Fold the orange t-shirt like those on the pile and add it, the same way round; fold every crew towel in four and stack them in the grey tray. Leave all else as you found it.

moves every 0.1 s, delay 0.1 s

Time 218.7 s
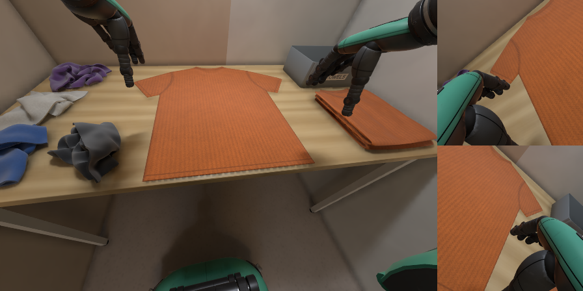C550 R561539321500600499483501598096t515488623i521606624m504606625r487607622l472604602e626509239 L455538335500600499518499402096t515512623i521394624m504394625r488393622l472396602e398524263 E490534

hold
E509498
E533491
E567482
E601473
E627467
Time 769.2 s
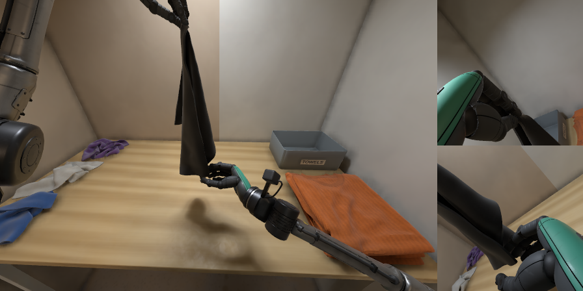C531 R492577332403511520520500598031t515524625i521570625m504570626r487571622l472573610e604586254 L481484349563577514425564484000t512457624i522450626m504451626r488453622l472451609e420528291 E500524

hold
hold
hold
hold
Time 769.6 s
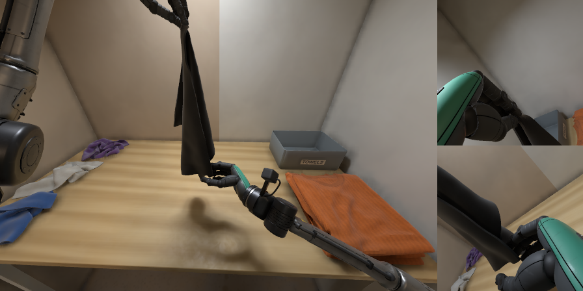C531 R492577333403511520520500598031t515524625i521570625m504570626r487571622l472573610e604586255 L481484349563577514425564484000t512457624i522450626m504451626r488453622l472451609e420528291 E500524

hold
hold
hold
hold
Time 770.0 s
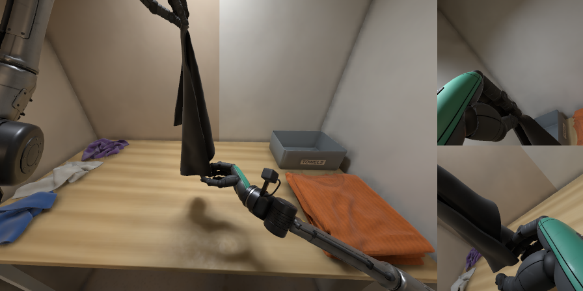C531 R492577333403511520520500598031t515524625i521570625m504570626r487571622l472573610e604586255 L481484349563577514425564484000t512457624i522450626m504451626r488453622l472451609e420528291 E500524

hold
hold
hold
hold
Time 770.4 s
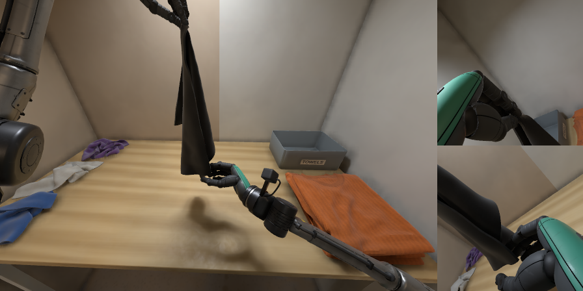C531 R492577333403511520520500598031t515524625i521570625m504570626r487571622l472573610e604586255 L481484349563577514425564484000t512457624i522450626m504451626r488453622l472451609e420528291 E500524

hold
hold
hold
hold
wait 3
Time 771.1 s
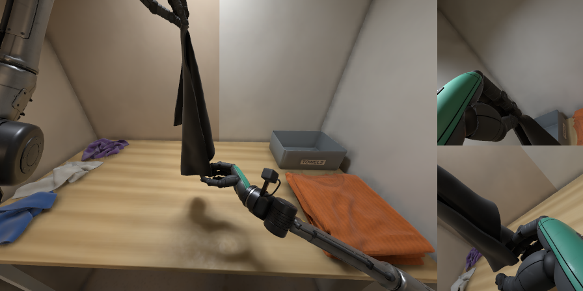C531 R492577333403511520520500598031t515524625i521570625m504570626r487571622l472573610e604586255 L481484349563577514425564484000t512457624i522450626m504451626r488453622l472451609e420528291 E500524

hold
hold
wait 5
R501499501t500502500i500498500m500498500r500498500l500499500
R501498501t500506500i500495500m500494500r500494500l500496500
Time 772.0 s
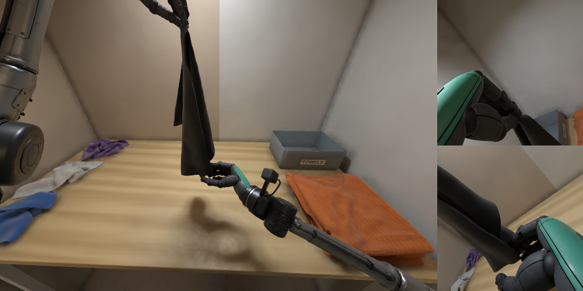C531 R492577333403511520520500598031t515524625i521570625m504570626r487571622l472573610e604586255 L481484349563577514425564484000t512457624i522450626m504451626r488453622l472451609e420528291 E500524

R501498502
R500498501t500505500i500495500m500494500r500494500l500495500
R500498502t500505500i500495500m500494500r500494500l500494500
Rt500504500i500495500m500494500r500494500l500494500
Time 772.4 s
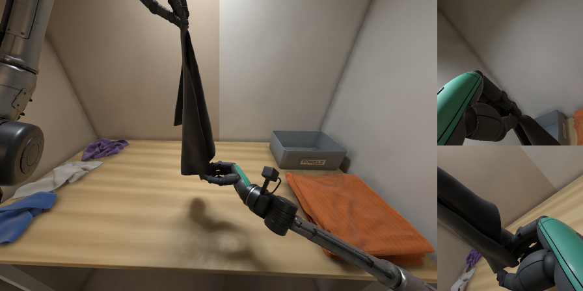C531 R492577334403511520520500598020t515529625i521565625m504564626r487564622l472569610e604586255 L481484349563577514425564484000t512457624i522450626m504451626r488453622l472451609e420528291 E500524

R500498502t500505500i500495500m500494500r500494500l500494500
Rt500505500i500495500m500494500r500494500l500494500
R501498502t500505500i500495500m500494500r500494500l501494500
Rt500505500i500494500m500494500r500494500l501493500
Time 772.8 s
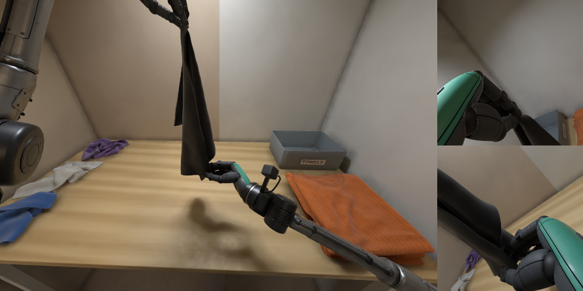C531 R492576335403511520520500598008t515535625i521559626m504557626r487557622l472561610e604585256 L481484349563577514425564484000t512457624i522450626m504451626r488453622l472451609e420528291 E500524

Rt500505500i500494500m500494500r500494500l500494499
R500499500t500505500i500494500m500494500r500494500l500494499
Rt500508499i500493499m500494499l500494500
Rt500508499m500497498
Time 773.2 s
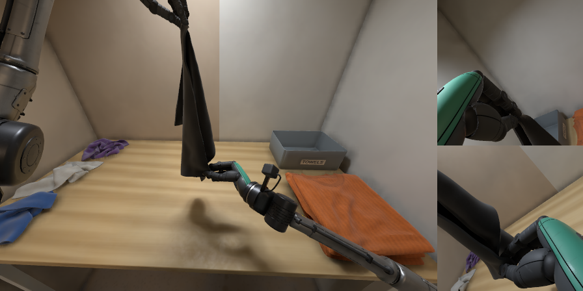C531 R493576335403511520520500598000t515537626i521554626m504551627r487549622l472553609e604585256 L481484349563577514425564484000t512457624i522450626m504451626r488453622l472451609e420528291 E500524

Rt502522492i499487495m501492496
Rt504538481i498479490m501488493
Rt506548471i497472486m502484491
Rt506547471
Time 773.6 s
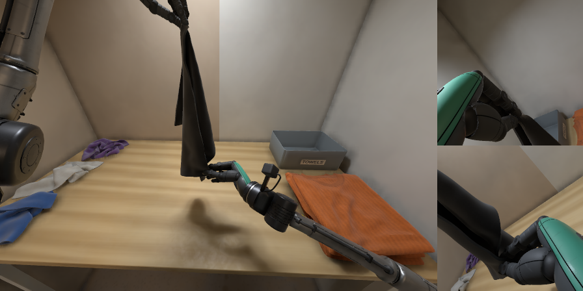C531 R493576335403511520520500598000t516539626i522553627m504550627r487547622l472549610e604585256 L481484349563577514425564484000t512457624i522450626m504451626r488453622l472451609e420528291 E500524

hold
hold
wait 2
R505499501502500497500 L496503499500498500500
R511498501503500495500 L492505499500496500500
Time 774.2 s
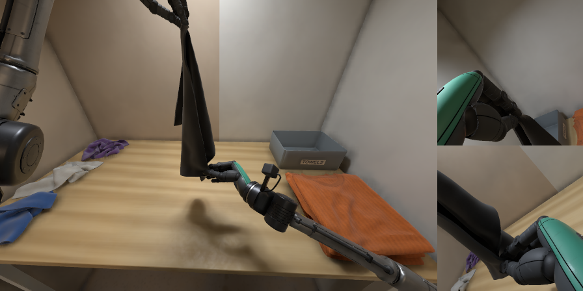C531 R493576335403511520520500598000t515541625i521553626m503548626r487547622l472549610e604585256 L481484349563577514425564484000t512457624i522450626m504451626r488453622l472451609e420528291 E500524

R515497502503500493500 L489507500500494500500
R516496502504500491500 L488508499499493500500
R518496502504500490500 L487510499499493501500
R519496502505500489500 L487510499499492501500
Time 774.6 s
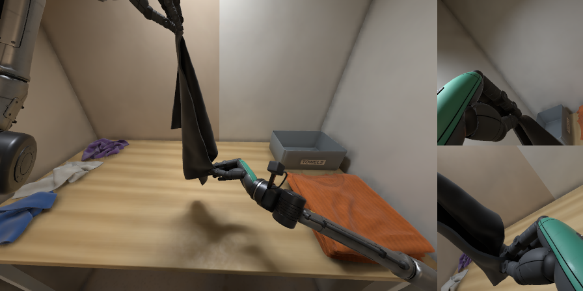C531 R497575336404517520520495598000t515541625i521553626m503548626r487547622l472549610e609579256 L478487349562577518426564479000t512457624i522450626m504451626r488453622l472451609e415532289 E500524

R520496503505499489500t506545472e517472499 L486511499500492500500
R520494503505499488500e516471499 L486513499500491500500
R521493503505500488500e515471497 L485515499499491501500
R521493503506500487500 L485516498499490501500
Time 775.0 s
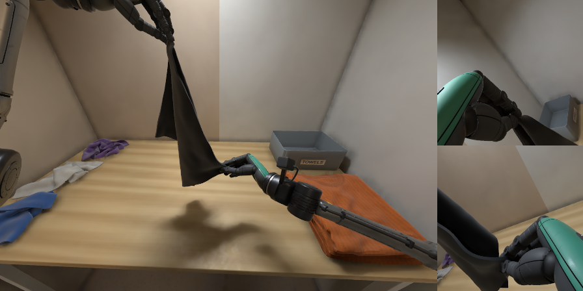C531 R506574337408532522517484597000t515541625i521553626m503548626r487547622l472549610e616569256 L472492349558577525429564469000t512457624i522449626m504451626r488453622l472451609e408538286 E500524

R522492504506500487500 L485517498499490501500
R521491504506500486500 L486518498500490501500
R521490504506499486500 L487519499499489501500
R520489504506499485500 L487520499499489501500
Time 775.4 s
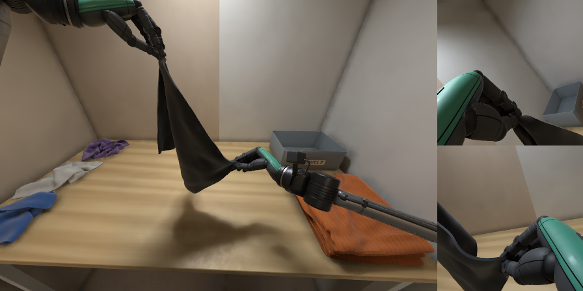C531 R514572339414545525514474596000t516541625i521553626m503547626r487547622l472549610e621558254 L467499349554578531433562460000t512457623i522449626m504451626r488453622l472451609e400544281 E500524

R520488504507500485500 L487522498499489500500
R519488504507500485500 L488523498500489500500
R518487505507500485500 L489524498499489501500e481509478
R517486505506500485500 L490524498499489501500
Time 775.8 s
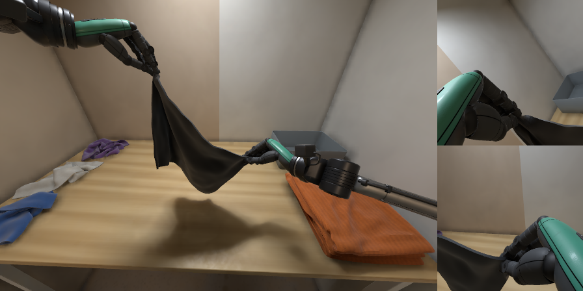C531 R524568341427561530506462592000t516541625i521553627m503547626r487547622l472549610e624550251 L460509349547579539441561448000t512456623i522449626m504451626r488453622l472451609e393550273 E500524

R516486505506500485500 L491524498499489501500
R515485504506499486500 L492525498499489501500
R515485504507500486500 L493525498499489501500
R513485505507500486500 L494525498500489501500
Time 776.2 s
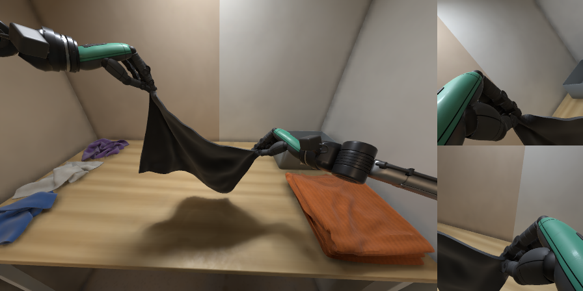C531 R530563343439571535498454589000t516541625i521553627m503547626r487547622l472549610e625545249 L457518348540580544448560440000t513456623i522449626m504451626r488453622l472451609e386552264 E500524

R511485505506500486500 L495525498500489501500
R510485505506500487500 L496525498499490501500
R509486504506500487500 L498524498499491501500
R508486504505500488500 L499523498499491501500
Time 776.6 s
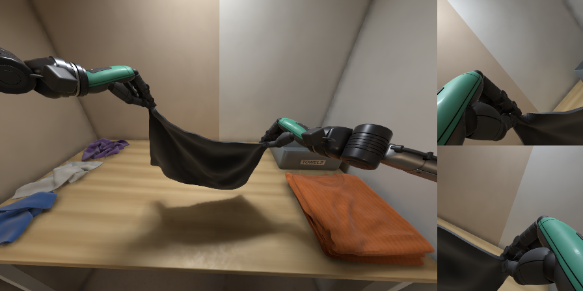C531 R537557346455578543487447584000t516541625i521553627m503547625r487547622l472549610e626543249 L454530348531581550458559431000t513456623i522448626m504451626r488453622l472451609e382554256 E500524

R507487504505500489500 L499522498500491501500
R506487503505500489500 L499521499500491501500
R505488503505500490500 L500520499499492500500
R504488503504500491500 L500518499499493500500
